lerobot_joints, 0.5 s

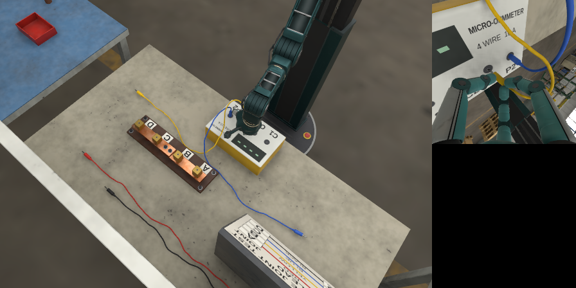R joints -14 36 66 -1 -102 147, 492 45 136, -44 -48 -75, -53 -54 66, 13, tips 0 -25 152, 8 5 149, -9 5 150. Torso joints 811. Base. Camera 1105 394 1228, -37 -28 -89, -66 75 4
{"j1.pos": -14.0, "j2.pos": 35.8, "j3.pos": 65.6, "j4.pos": -1.3, "j5.pos": -101.8, "j6.pos": 147.3, "grip.pos": 9, "thumb_x.pos": 0.0, "thumb_y.pos": -25.1, "thumb_z.pos": 152.2, "index_x.pos": 8.4, "index_y.pos": 4.9, "index_z.pos": 149.3, "middle_x.pos": -8.8, "middle_y.pos": 5.1, "middle_z.pos": 149.8, "t1.pos": 811.0, "forward.pos": 0.0, "left.pos": 0.0, "turn_left.pos": 0.0}

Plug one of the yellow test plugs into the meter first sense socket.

{"j1.pos": -14.5, "j2.pos": 37.2, "j3.pos": 62.4, "j4.pos": -1.3, "j5.pos": -100.0, "j6.pos": 147.8, "grip.pos": 0, "thumb_x.pos": 0.0, "thumb_y.pos": -25.1, "thumb_z.pos": 152.6, "index_x.pos": -0.6, "index_y.pos": 0.9, "index_z.pos": 143.9, "middle_x.pos": 1.9, "middle_y.pos": 0.3, "middle_z.pos": 143.4, "t1.pos": 811.0, "forward.pos": 0.0, "left.pos": 0.0, "turn_left.pos": 0.0}
